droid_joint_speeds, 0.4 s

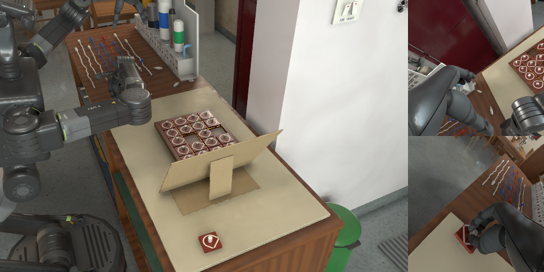R joints 95 -4 -90 82 98 -55 -18, 384 222 84, 1 -1 -100, -19 98 -2, 4, tips 15 38 123, 24 56 125, 6 57 125, -10 40 60, -21 40 54. L joints 118 38 -55 98 80 -115 54, 468 188 414, 0 0 -100, -100 0 0, 96, tips 15 12 123, 21 -106 124, 4 -106 125, -13 -107 122, -28 -104 102. Torso joints 204. Base. Camera 163 -1155 926, 33 72 -61, 91 -41 1

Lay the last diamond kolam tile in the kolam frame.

[0.00, 0.44, 0.18, 0.06, 0.20, -0.30, -0.46, 1.00, 0.000, 0.000, 0.000, 0.000, 0.000, 0.000, 0.000, 0.000, 0.000, 0.000, 0.002, -0.003, -0.002, 0.003, -0.006, 0.00, 0.00, 0.00, 0.00, 0.00, 0.00, 0.00, 0.00, 0.000, 0.000, 0.000, 0.000, 0.000, 0.000, 0.000, 0.000, 0.000, 0.000, 0.000, 0.000, 0.000, 0.000, 0.000, 0.000, 0.000, 0.000, 0.000]
